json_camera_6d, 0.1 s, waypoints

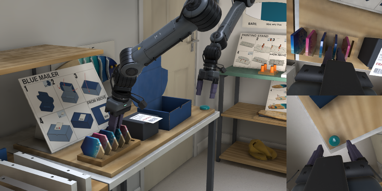R 309 -5 1962, -15 98 12, -65 -19 74, 78. L -108 122 1449, -21 90 38, 54 -22 82, 18. Base. Camera 589, -1 -97 -25
{"right": {"position": [0.309, -0.005, 1.962], "rotation": [-0.747, -0.036, -0.664, -0.648, -0.187, 0.738], "gripper": 0.078}, "left": {"position": [-0.108, 0.122, 1.449], "rotation": [-0.818, -0.375, 0.437, 0.536, -0.217, 0.816], "gripper": 0.018}, "base": [0.000, 0.000, 0.000]}

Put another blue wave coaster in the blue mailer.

{"right": {"position": [0.309, -0.005, 1.962], "rotation": [-0.750, -0.039, -0.660, -0.643, -0.186, 0.743], "gripper": 0.078}, "left": {"position": [-0.108, 0.128, 1.450], "rotation": [-0.821, -0.374, 0.432, 0.533, -0.229, 0.814], "gripper": 0.000}, "base": [0.000, 0.000, 0.000]}
